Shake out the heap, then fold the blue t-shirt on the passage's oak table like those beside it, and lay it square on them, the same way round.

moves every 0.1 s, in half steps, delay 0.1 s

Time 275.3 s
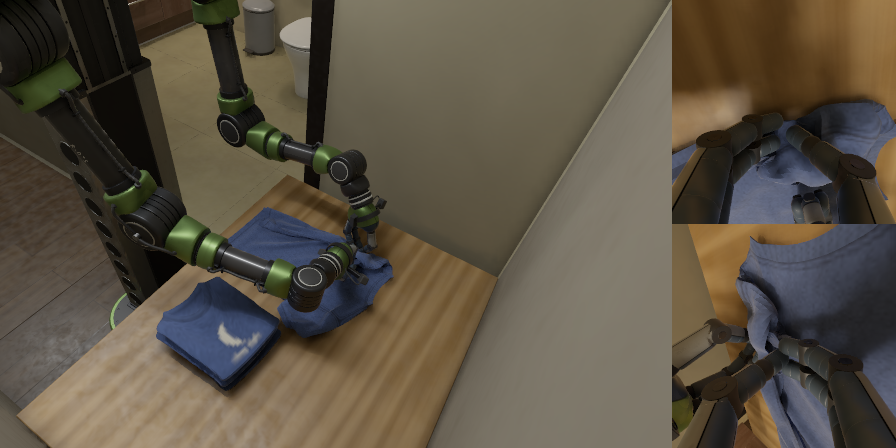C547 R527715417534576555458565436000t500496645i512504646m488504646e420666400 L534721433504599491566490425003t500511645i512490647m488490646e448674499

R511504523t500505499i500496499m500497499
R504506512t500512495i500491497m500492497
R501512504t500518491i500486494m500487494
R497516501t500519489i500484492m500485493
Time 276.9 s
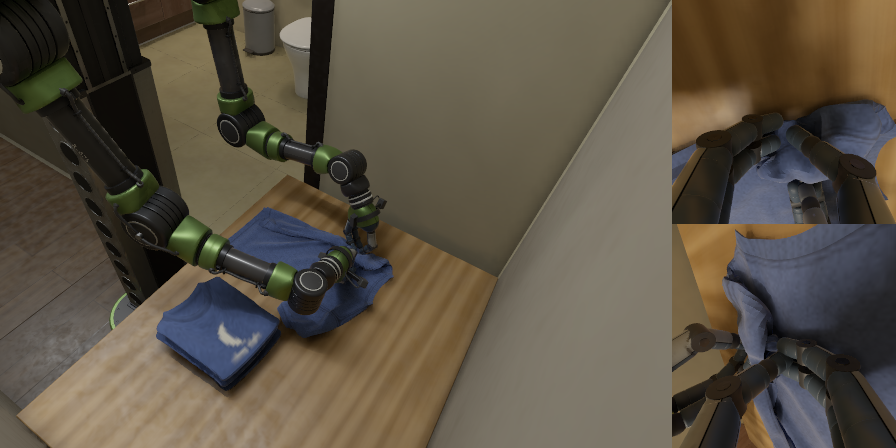C547 R526720416534576555458565437000t500500644i512502646m488503646e420665399 L534720433504599491566490425003t500511645i512490647m488490647e448674499

R485498482
R485498482
R485498482
R485500482
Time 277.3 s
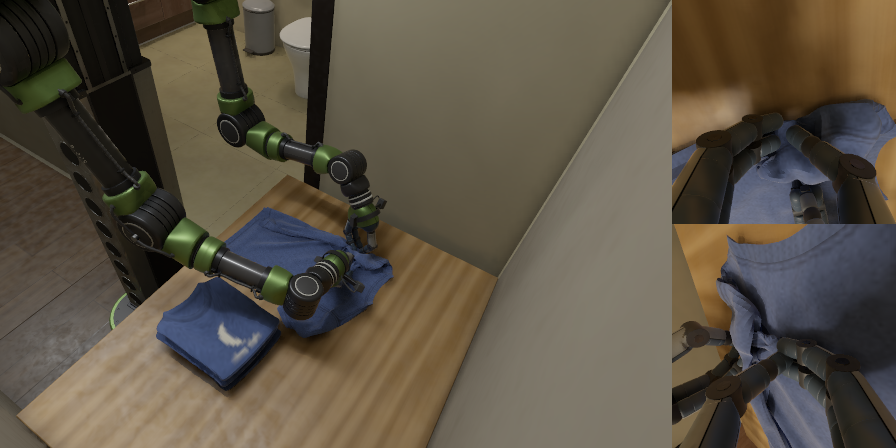C547 R525719413534576555458565437000t500500644i512502646m488503646e419666399 L534720433504599491566490425003t500511645i512490647m488490647e448674499

R485500482t500495501i500502500m500501500
R485500482
R489498488m500501500
Rt500508496i500493497m500493497
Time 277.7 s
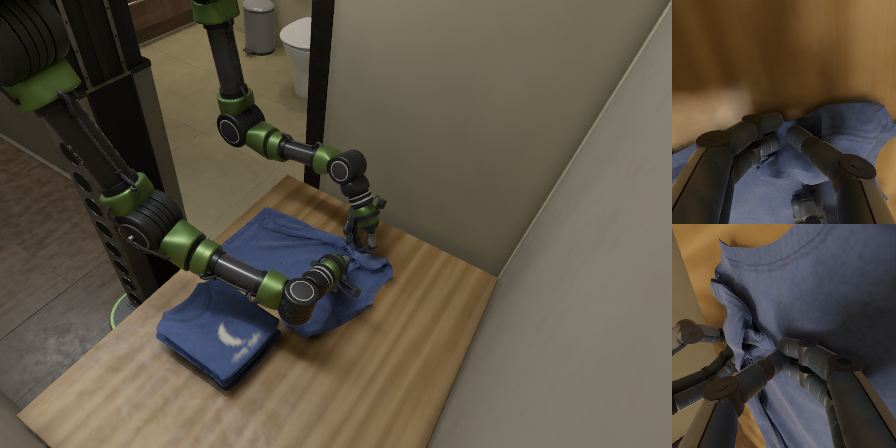C547 R522720410534576555458565437000t500496645i512504647m488504646e418666398 L534720433504599491566490425003t500511645i512490647m488490647e448674499

hold
Rt500503499i500497499m500497499 Lm500498500
Rt500499500i500499500m500500501
Ri500501500m500501500
Rt500499500
Lm500499501
Rt500501499i500499499m500499499
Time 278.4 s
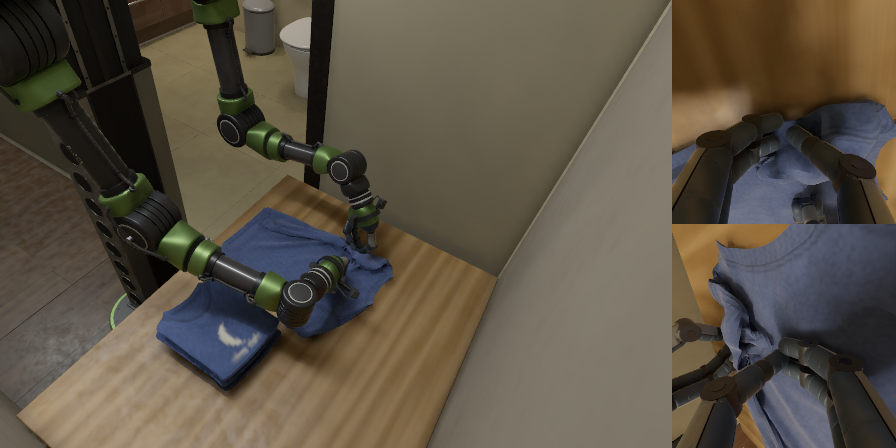C547 R522719409534576555458565437000t500496644i512504646m488503646e417667398 L534721433504599491566490425003t500511645i512490647m488490646e448674499

hold
Rt500502500
R496490494496498501500 L497490501
R491470484488496504500t500501500 L497468501
R486454472479492505500 L497448501m500499501
R483446462476490509500m500499500 L497434501
R483452462477492507500 L497440501m500501500
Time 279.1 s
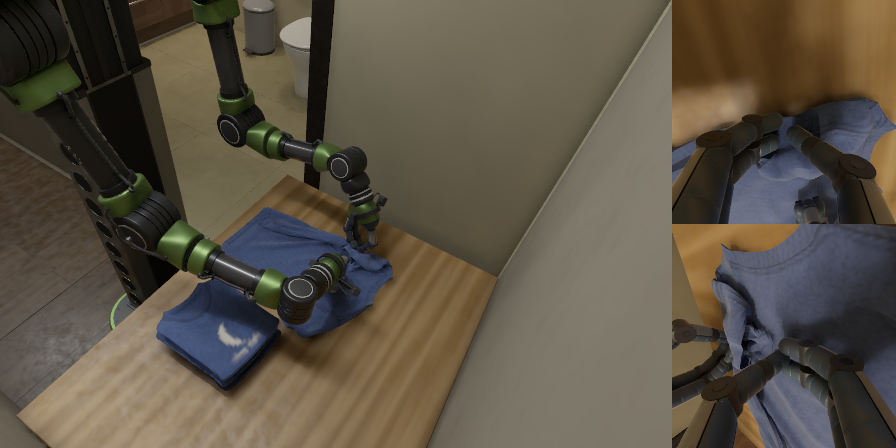C547 R521716407532579552458561432000t500496645i512504646m488504646e417667398 L534717434504599491566490425004t500511645i512490647m488489647e449674499

R488468475 L500460500m500501499
L500482500
R497494497i500499500
hold
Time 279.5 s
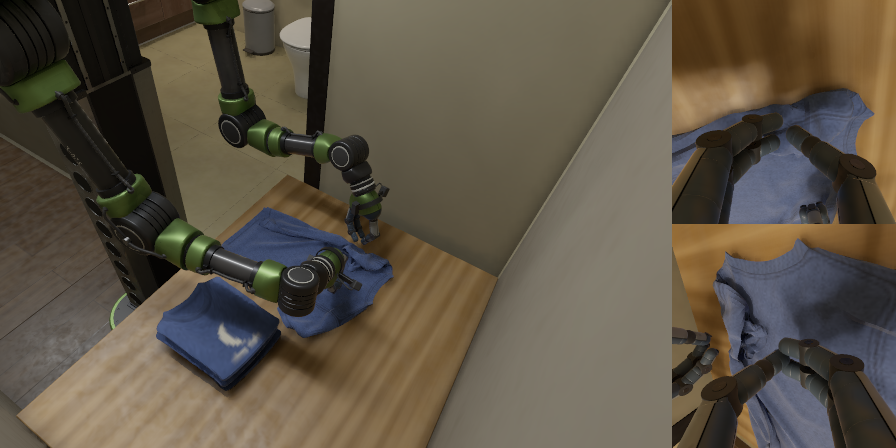C547 R519710402528585544459552425000t500496645i512504646m488504646e416667397 L534709434504599491566490425003t500511645i512490647m488490646e450674498

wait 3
Rt500500499
hold
hold
R495492490492492499500t500499500i500500499m500500499 L485486506501512498500t500507500i500493500m500493500
R491484478484486497500t500491502i500509501m500509501 L470474513501522496500t500516500i500484500m500485500
